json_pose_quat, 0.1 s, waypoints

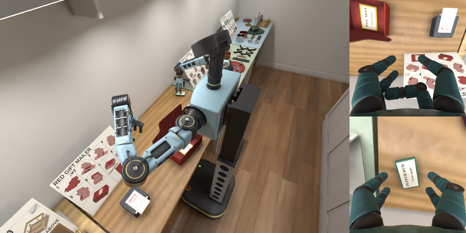R 509 -443 66, 0 0 -100, -19 98 0, 80, tips 19 -48 131, 19 48 131, -19 48 131, -19 -48 131. L 349 307 351, 0 0 -100, 0 100 0, 43, tips 19 28 132, 19 -31 131, -19 -28 131, -19 -27 85. Base. Camera -162 649 1059, 39 -56 -73, -86 -51 -7
{"right": {"position": [0.509, -0.443, 0.066], "rotation": [0.002, 0.097, -0.995, -0.001], "gripper": 0.080, "thumb": [0.019, -0.048, 0.131], "index": [0.019, 0.048, 0.131], "middle": [-0.019, 0.048, 0.131], "ring": [-0.019, -0.048, 0.131]}, "left": {"position": [0.349, 0.307, 0.351], "rotation": [0.002, -0.002, -1.000, 0.000], "gripper": 0.043, "thumb": [0.019, 0.028, 0.132], "index": [0.019, -0.031, 0.131], "middle": [-0.019, -0.028, 0.131], "ring": [-0.019, -0.027, 0.085]}, "base": [0.000, 0.000, 0.000]}

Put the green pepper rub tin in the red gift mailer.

{"right": {"position": [0.510, -0.442, 0.061], "rotation": [0.001, 0.181, -0.983, -0.002]}, "left": {"position": [0.349, 0.307, 0.350], "index": [0.019, -0.032, 0.131], "middle": [-0.019, -0.028, 0.132], "ring": [-0.019, -0.028, 0.085]}}
